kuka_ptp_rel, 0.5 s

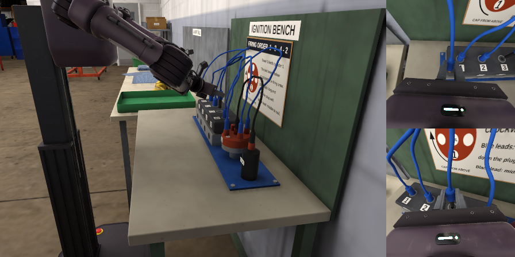R joints 58 24 -101 98 20 -51 -111, 562 84 197, 83 38 -42, 41 -91 0, 22. L joints 86 85 -117 121 -14 -29 -82, 514 314 198, 72 -9 -69, -10 -99 3, 16. Torso joints 886. Base. Camera 251 -1031 487, 16 92 -37, 99 -17 0

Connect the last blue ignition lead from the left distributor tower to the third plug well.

R: PTP_REL {A1 -0.17, A2 -1.03, A3 -2.70, A4 -1.86, A5 4.20, A6 1.17, A7 -1.20}
R: GRIP(0.0)
L: GRIP(0.5)
